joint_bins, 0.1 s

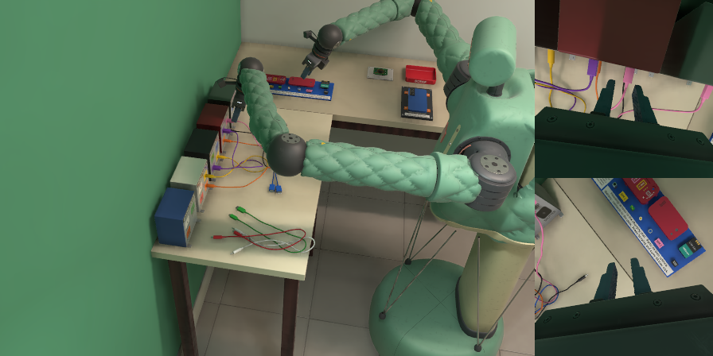R joints 105 77 -99 131 -110 88 -100, 639 -432 160, 38 -20 -90, -46 -89 0, 23. L joints 97 9 -97 82 -98 79 -107, 864 -182 113, 27 -1 -96, -3 -100 1, 29. Torso joints 550. Base. Camera 493 1458 1366, 11 -72 -68, -99 -16 1

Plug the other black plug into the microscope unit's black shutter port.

124 114 125 126 121 140 163 53 131 135 127 143 123 128 137 66 129 128 128 128
